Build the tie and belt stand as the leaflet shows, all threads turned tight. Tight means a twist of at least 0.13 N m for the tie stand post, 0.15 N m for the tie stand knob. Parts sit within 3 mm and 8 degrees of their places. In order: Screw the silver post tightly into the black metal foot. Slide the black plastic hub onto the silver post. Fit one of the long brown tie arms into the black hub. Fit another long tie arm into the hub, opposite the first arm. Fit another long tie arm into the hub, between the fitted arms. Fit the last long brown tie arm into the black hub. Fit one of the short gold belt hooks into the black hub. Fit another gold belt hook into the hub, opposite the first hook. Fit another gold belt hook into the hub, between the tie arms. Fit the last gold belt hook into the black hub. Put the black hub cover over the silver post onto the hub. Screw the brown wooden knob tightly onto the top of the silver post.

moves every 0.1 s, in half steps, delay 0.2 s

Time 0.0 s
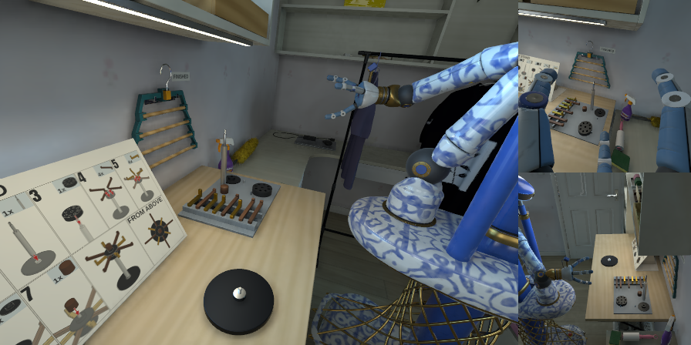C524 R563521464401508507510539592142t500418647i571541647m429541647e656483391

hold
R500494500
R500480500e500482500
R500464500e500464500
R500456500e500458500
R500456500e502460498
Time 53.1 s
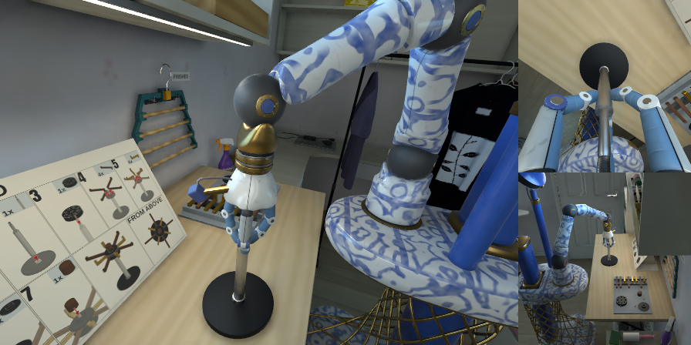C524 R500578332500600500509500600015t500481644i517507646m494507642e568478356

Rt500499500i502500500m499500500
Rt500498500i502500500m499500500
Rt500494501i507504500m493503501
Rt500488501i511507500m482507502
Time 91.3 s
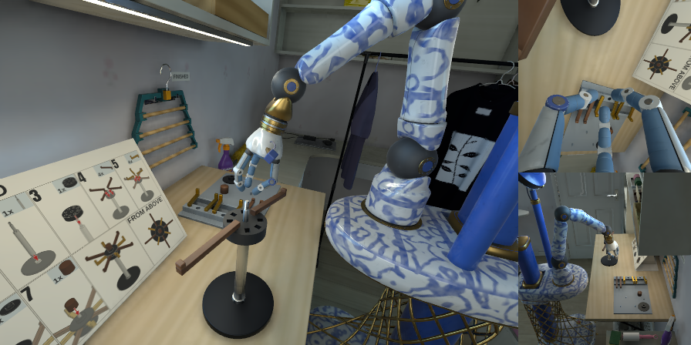C524 R498575379474596495411478541023t500480646i517510647m483510647e581466387

R490564581506492470500
R490558564503494473500
R493552543502496482500e434538507
R498546522503498490500
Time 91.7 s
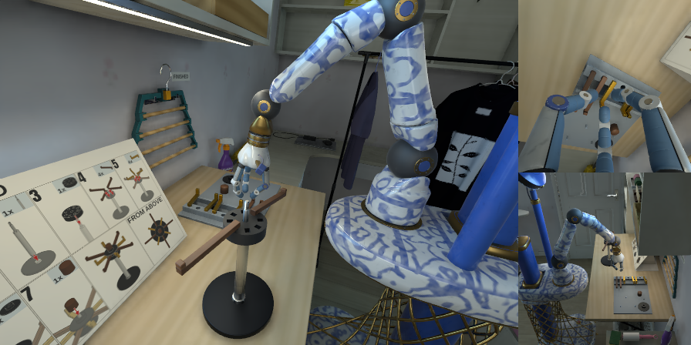C524 R497590398491600499406492532024t500480646i517510647m483510647e563473391

R498538507
R500522500
R502506499
hold
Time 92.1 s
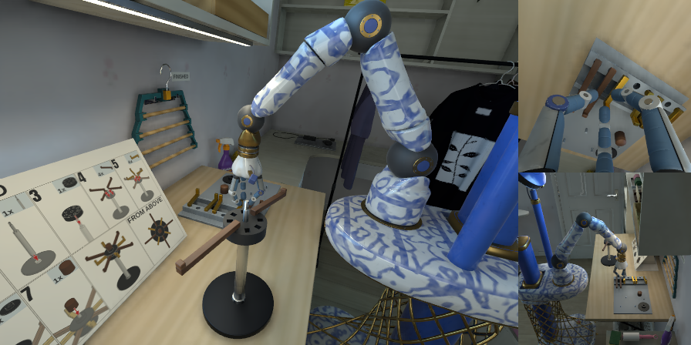C524 R496601404500600500405500530024t500480646i517510647m483510647e552480392

hold
hold
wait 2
R500512500500502500500
R500524500
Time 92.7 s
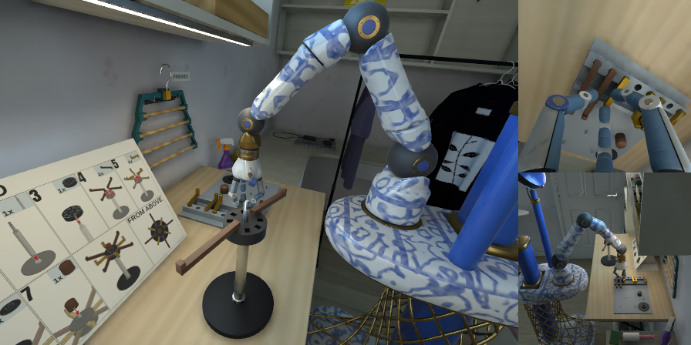C524 R496602404500600500405500530024t500480646i517510647m483510647e552480392

R500528500
R500528500
R500526500
R500524500
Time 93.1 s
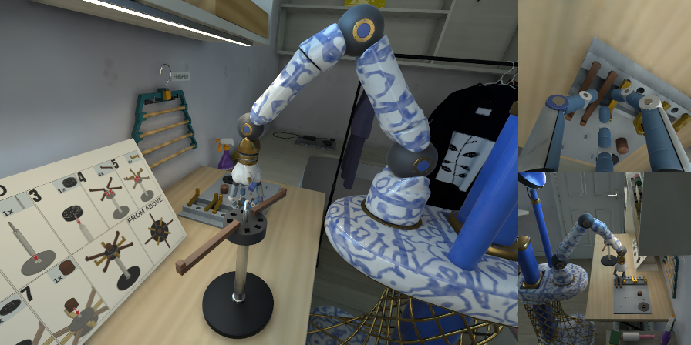C524 R496606404500600500405500531024t500480646i517510647m483510647e549482392

R500514500
hold
Rt500502500i499499500m502499500
Rt500505500i497498500m504498500
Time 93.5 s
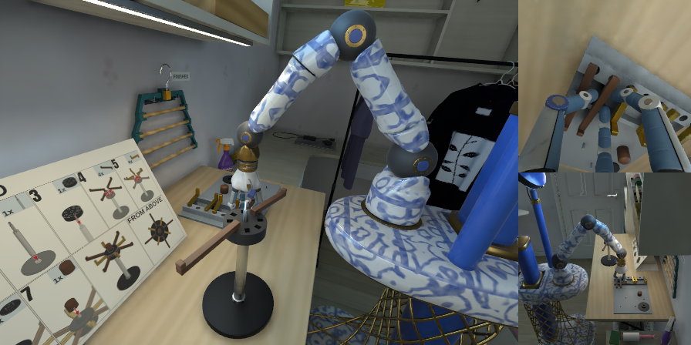C524 R496610404500600500405500531022t500480646i516509646m484509646e546484392

Ri497498501
Rt500499500m503498500
Rt500503499i499499499m502498499
Rt500508496i493495495m508494495
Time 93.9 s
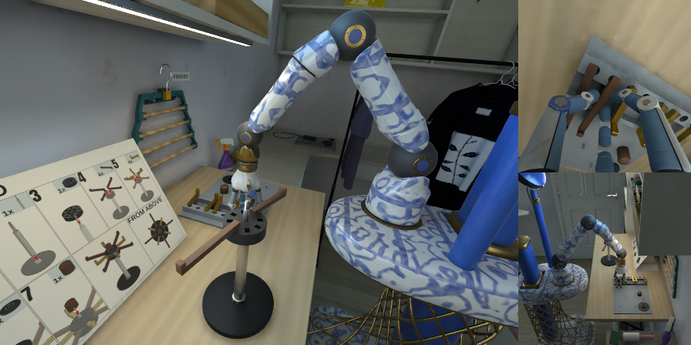C524 R496611404500600500405500531017t500483647i514509646m486509646e546484393

Rt500514494i488492492m513492492
Rt500514493i488491492m513491492
R500498500t500512494i495493496m505493496
R500486500t500509496i497496498m503495498
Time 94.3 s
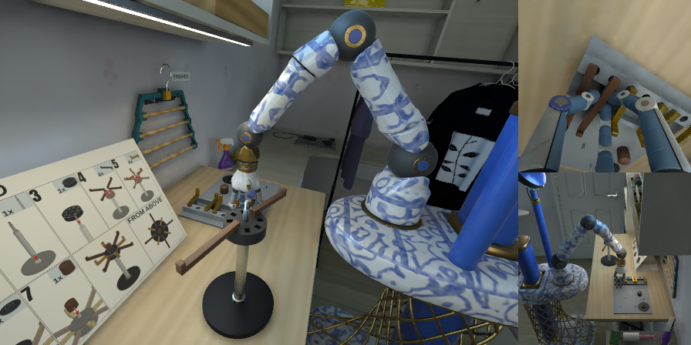C524 R496611404500600500405500531010t500484646i509507644m492507644e546484392

R500474500
R501464502
R501460502i497495498
R500460500t500510495i495494497m505494496
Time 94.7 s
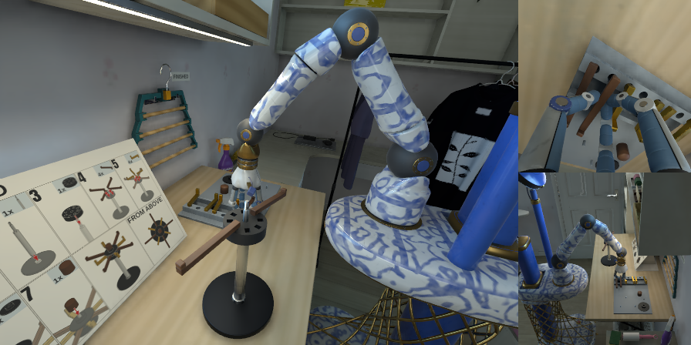C524 R496608404500600500405500531008t500484646i507507643m494507643e548483392

R500468500t500512495i494493496m507493495
R500482500t500513494i492493495m508492494
hold
hold
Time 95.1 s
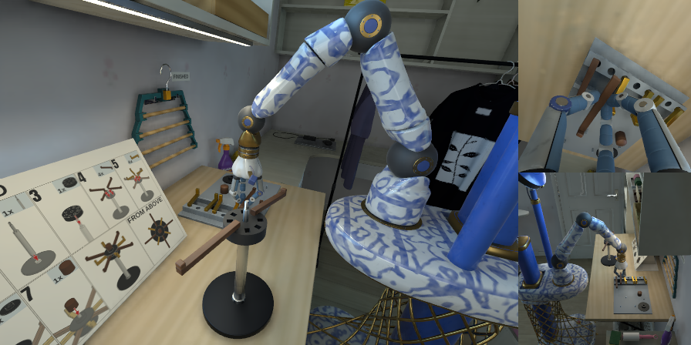C524 R496600404500600500405500531007t500484646i507507643m494507643e553479392

R500484494499496503500
R498466484499492509500
R497458465500482517500
R494454445501472525500t500509496i498495498m503495498
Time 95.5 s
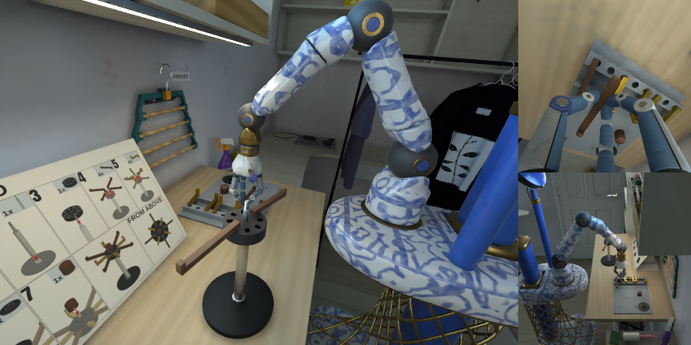C524 R495598404499600500404499530007t500484646i506507643m494507643e554478392

R490446427504460533500
R487438415506452534500i497495497m504494496
R487436409510446526500t500510495m504494496
R486436407511444517500t500511494i495494496m506493495
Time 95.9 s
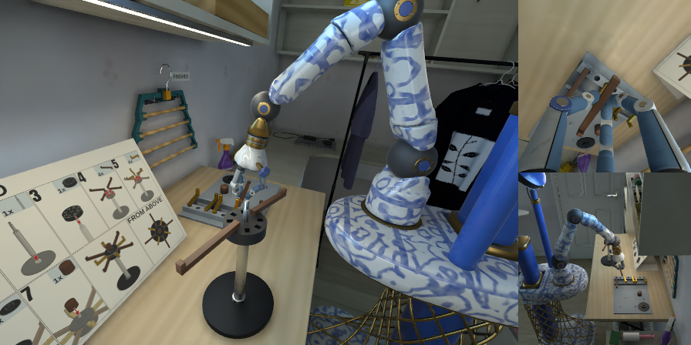C524 R493587392480598499402480509008t500484647i507507643m494507644e567471389

R487436409512442508500t500510495i496495497m504494497
R487434409515442499500
R485432408519446489500
R483434408524452478500t500511495i495494497m506493496
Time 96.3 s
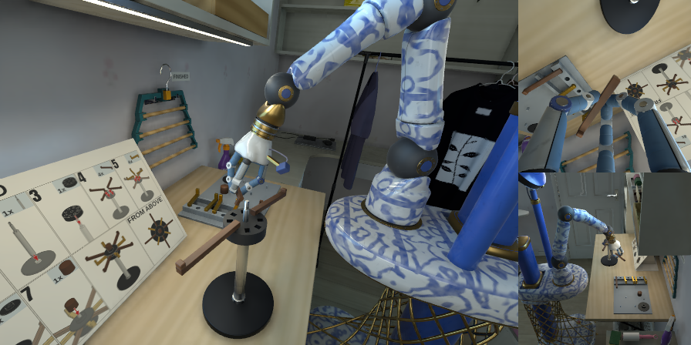C524 R490572372467594495412468466007t500484646i507507643m494507643e578467386

R479436410527460469500t500512494i493493495m507492495
R480442413528466462500t500513494m508492494
R483466427523472466500
R488492445517480472500
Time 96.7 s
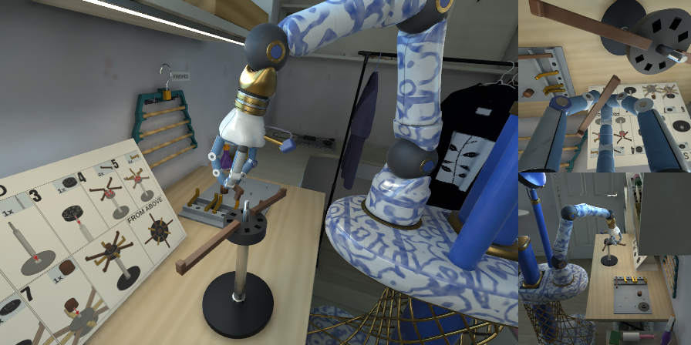C524 R487557351483599502428489431007t500484646i507507643m494507643e570470380

R495516470511490483500
R498532490
R501522502t500509496i497495498m503495498
R499508503
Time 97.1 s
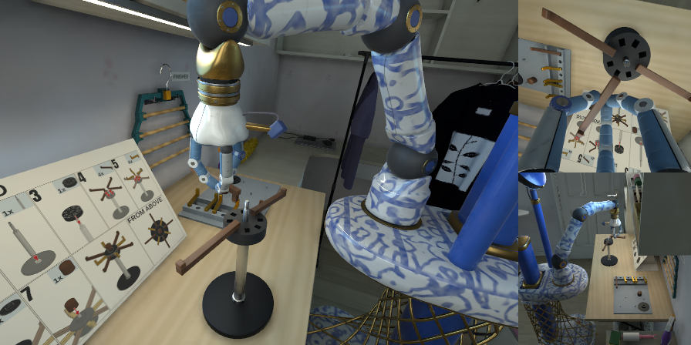C524 R486554339503599515441514420007t500484646i506507643m494507643e554481370

hold
hold
hold
hold
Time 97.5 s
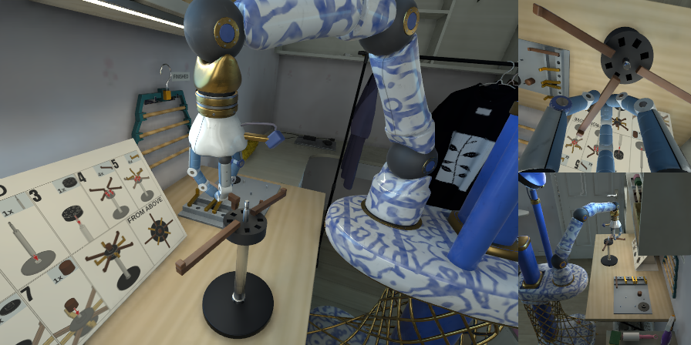C524 R486557339503599515441514421008t500484647i507507643m494507644e554481370

hold
R499502498499496498500
R499506496499492498500
R499512496501494497500
R499514498
R500516500
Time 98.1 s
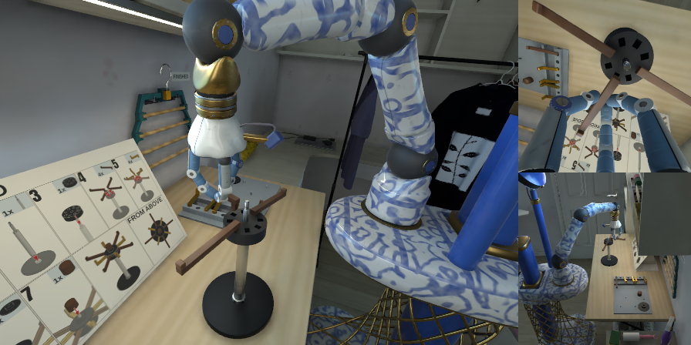C524 R485558339503599515443514419008t500484647i507507643m494507644e553482370

R501518502
R500518500
R500516500
R500510500
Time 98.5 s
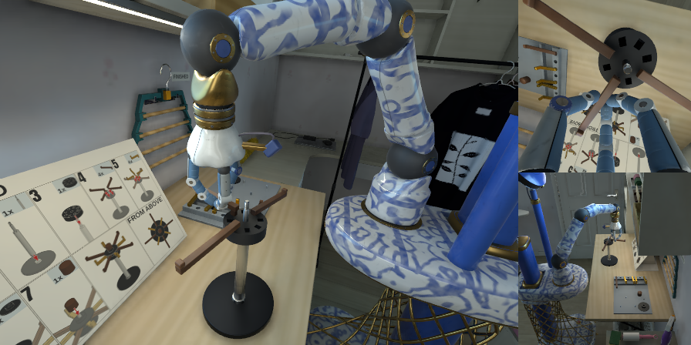C524 R485562338504599515444515418008t500484647i507507643m494507644e552483370

hold
hold
Rt500509496i497495498
Rt500506497i500497499m500497499
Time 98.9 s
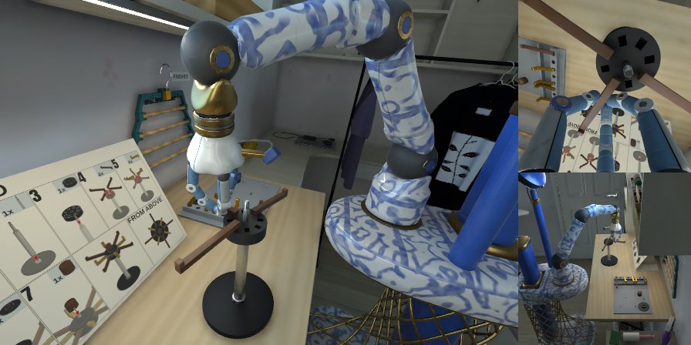C524 R485564338504599515444515418008t500484647i507507643m494507644e551483369

Rt500500499i507501502m493500502
Rt500496500i511503503m489503503
Rt500496500i511503503m488503503
Rt500496500i509503503m490503502
Rt500498500i504501501m496502501
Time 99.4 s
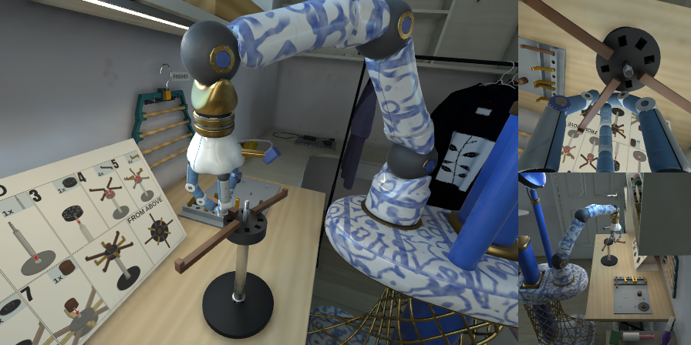C524 R485564338504599515444515418015t500482647i512508645m489508645e551483369

Ri503501501m500501500
R502500499m501500500
R502498499t500501500
R502492499i503501501
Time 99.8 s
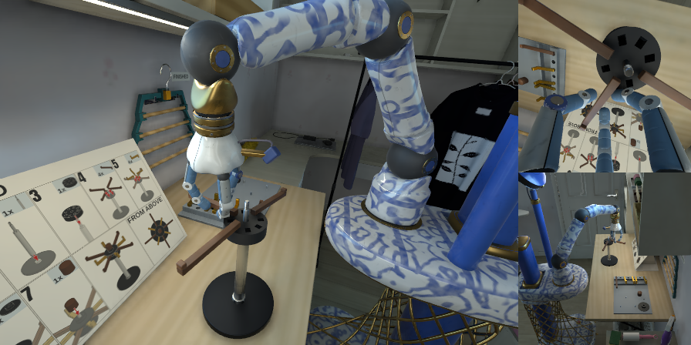C524 R485564338504599515444515418026t500478647i517510646m481511647e551483369

R500476500
R501464504499502503500i503500501
R509470524493508511500i500499500
R518486549486516520500i498499499m501499499
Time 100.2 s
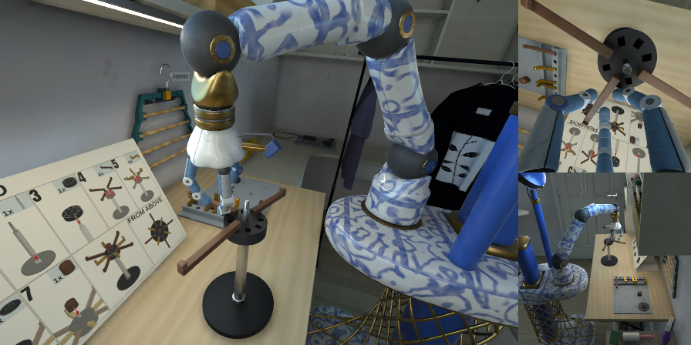C524 R485560338504599515444515418027t500479647i519511647m481511647e552483370

R527512573477526530500m501499500
R532538591473534536500i498500500
R535550598472542534500
R533558601473548525500
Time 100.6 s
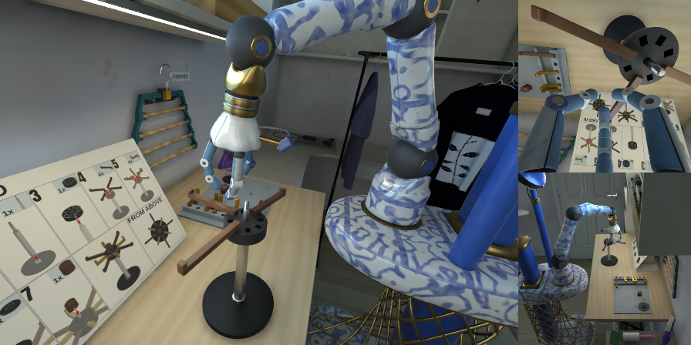C524 R489560350487599503431493428025t500479646i518510646m482510647e565473378

R530562602477558513500
R525564600482564503500
R523564596488566490500
R522564594490564478500
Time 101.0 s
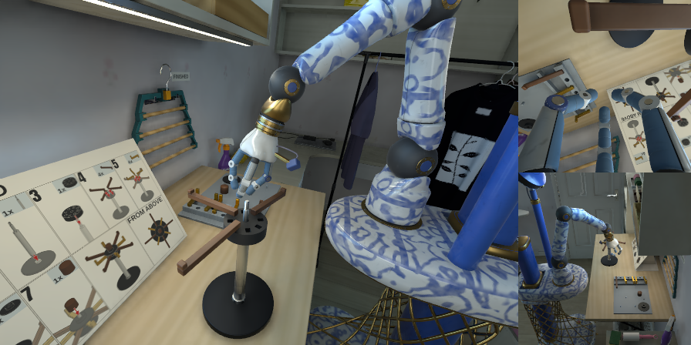C524 R495573373470595494411470465025t500479646i517510647m482510647e580467387

R522564592493560471500
R521562584496552465500
R516558565500540470500e429532503
R511554545502528478500
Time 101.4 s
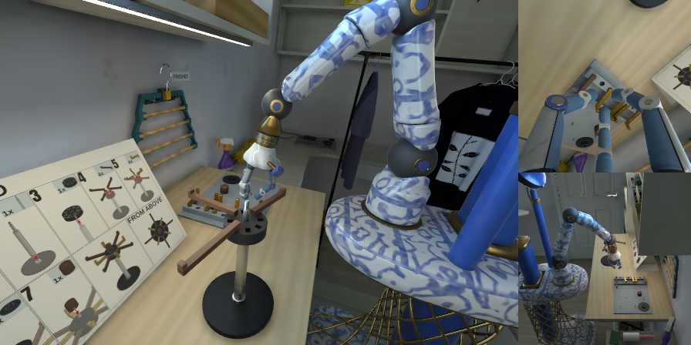C524 R500588394486599498402486512025t500479647i517510647m482510647e571469390

R507546523502514489500
R503538507500504496500
R502522499
R499506498
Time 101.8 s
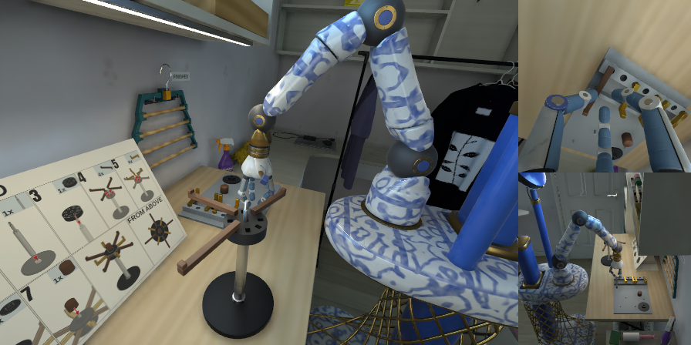C524 R503599402500600500404500530025t500479647i517510647m482510647e558476391

R500500500
hold
hold
hold
hold
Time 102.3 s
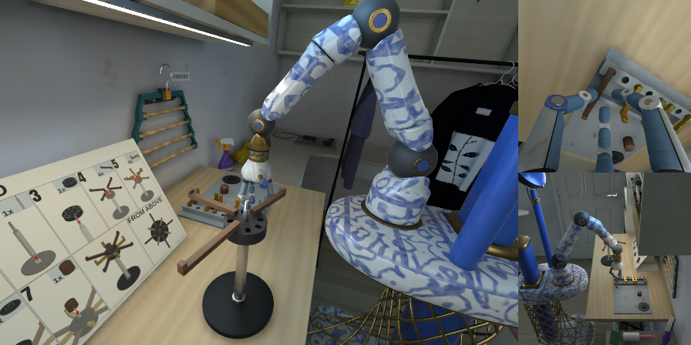C524 R503601402500600500404500529025t500479647i517510647m482510647e556477392

R502514499500498500500
R504526499500496500500
R502530499
R501530502
R501528502
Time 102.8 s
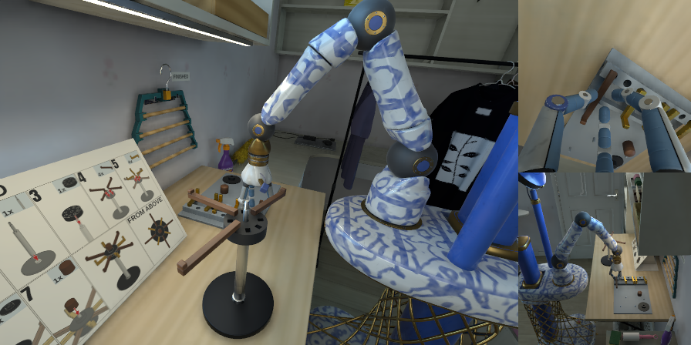C524 R503605402500600500404500528025t500479647i517510647m482510647e554478392

R500524500
R500514500
hold
Ri503500501m498501501
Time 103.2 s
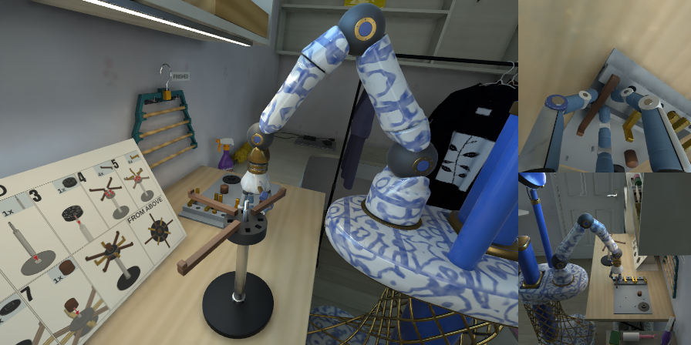C524 R503610402500600500404500528022t500479647i516510646m484509646e550481392

Rt500503500i500499501m500500501
Rt500505500i498498501m502498501
Rt500505500i497498501m502498501
Ri500499500m500499501
Rt500504498i495496497m504497497
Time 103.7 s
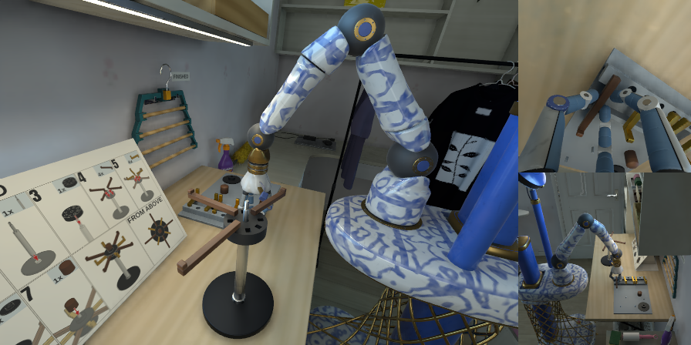C524 R503611402500600500404500528018t500482647i514509646m486509646e550481392

Rt500508496i491493494m509494494
R500498500t500508495i490493494m509494494
R500486500t500509496m508494496
R500474500t500510496i496495498m504495498
